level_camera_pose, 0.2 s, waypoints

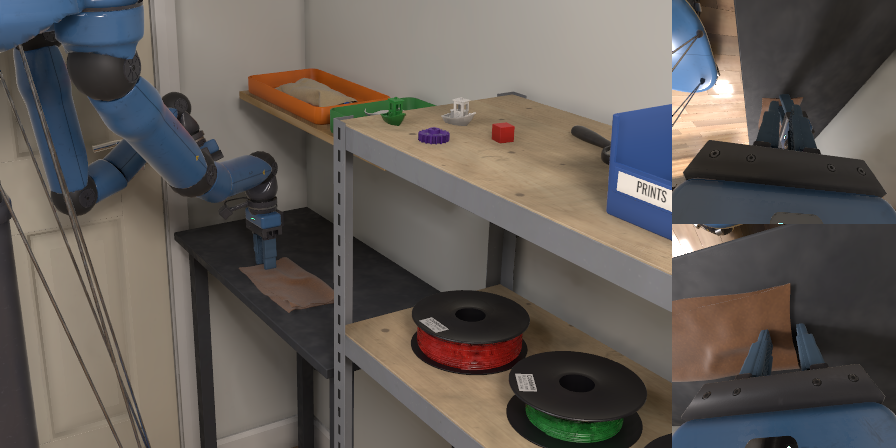R -164 884 2043, 3 100 -6, -48 7 87, 35. L -279 749 2126, 42 89 -15, 82 -31 48, 17. Base. Camera 899, 0 36 93, 100 0 0
R459721761503600494452507587035 L430687781542589485582469548017 B500500500

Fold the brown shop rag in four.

hold
